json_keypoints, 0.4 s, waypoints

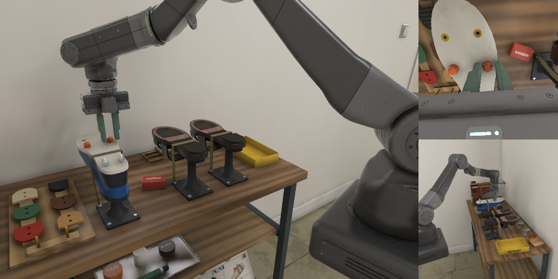R 692 260 174, 0 -1 -100, -24 -97 1, 23. Base. Camera 7 589 452, 64 -67 -37, -72 -69 1
{"arm": {"points": [692.4, 260.8, 293.7, 697.2, 281.1, 173.6, 686.8, 239.1, 173.8]}, "base": [0.0, 0.0, 0.000]}

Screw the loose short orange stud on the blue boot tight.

{"arm": {"points": [692.5, 260.9, 293.7, 695.4, 273.7, 173.7, 688.7, 246.7, 173.8]}, "base": [-0.1, -0.1, 0.000]}
